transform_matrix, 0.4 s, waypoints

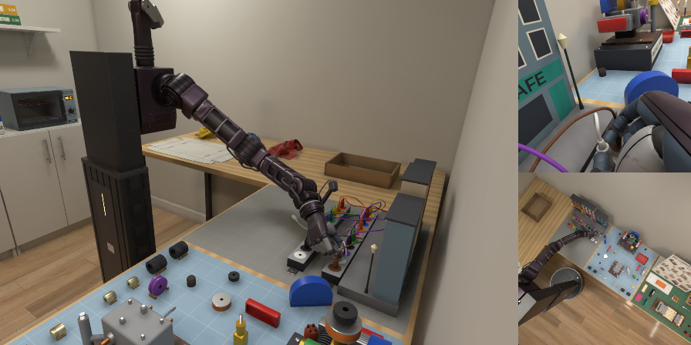R 27 -809 47, 17 -74 -65, -97 -23 0, 1, tips 15 30 90, 15 50 92, 5 38 52, -8 37 47, -19 36 43. Base. Camera -612 -1045 490, 74 58 -35, 63 -78 3
matrix: 0.152 -0.973 0.172 0.027 -0.628 -0.230 -0.743 -0.809 0.763 0.005 -0.646 0.047; gripper: 0.001; thumb: 0.015 0.030 0.090; index: 0.015 0.050 0.092; middle: 0.005 0.038 0.052; ring: -0.008 0.037 0.047; little: -0.019 0.036 0.043
base: 0.000 0.000 0.000

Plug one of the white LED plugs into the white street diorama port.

matrix: 0.151 -0.973 0.173 0.027 -0.629 -0.229 -0.743 -0.807 0.763 0.003 -0.647 0.044; gripper: 0.000; thumb: 0.016 0.044 0.082; index: 0.018 0.037 0.084; ring: -0.009 0.037 0.047; little: -0.018 0.035 0.043
